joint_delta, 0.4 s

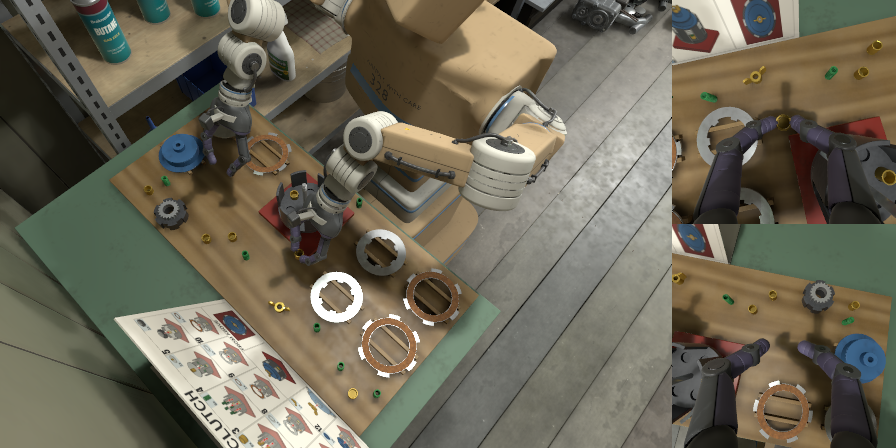R joints 140 18 -110 98 -67 12 -109, 513 -138 144, 49 10 -87, 20 -98 0, 33, tips 0 -25 146, 0 24 147. L joints 132 11 -108 97 -69 3 -101, 515 102 92, 50 -7 -86, -14 -99 -1, 14, tips 0 15 146, 0 -15 147. Torso joints 293. Base. Camera 731 404 970, -32 -30 -90, -72 70 2

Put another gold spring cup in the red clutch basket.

R453550404367579515323501t500501500i500500500 L636475531577488612614486t500492497i500512496 T501 B500500500
